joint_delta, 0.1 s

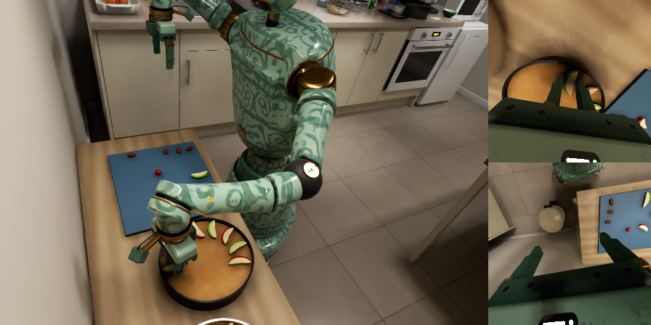R joints 140 43 -101 120 -95 110 -141, 407 -163 271, 0 0 -100, 0 100 0, 110. L joints 79 50 -58 67 110 -118 -121, 599 433 57, 0 1 -100, 14 -99 -1, 25. Torso joints 224. Base. Camera 730 792 704, -46 -60 -65, -85 50 14

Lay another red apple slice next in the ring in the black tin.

R500500500499500500500500 L520503493515527472545500
